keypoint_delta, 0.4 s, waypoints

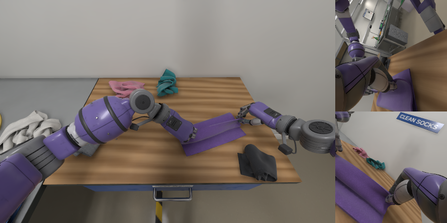R 297 437 331, -23 88 41, -43 -47 77, 0, tips 16 37 126, 17 53 126, 4 49 125, -12 47 122. L 72 438 251, 42 85 31, -71 10 69, 0, tips 19 -41 125, 16 -54 126, 4 -45 124, -13 -47 122. Base. Head 0 50. Camera 1302, 0 77 64, 100 0 0

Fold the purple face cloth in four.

R504518489496497506496496506t502528489i503482493m500495498 L503517492496500504502500497t500475489i503518493m501504498r500500500 B500500500 E500499
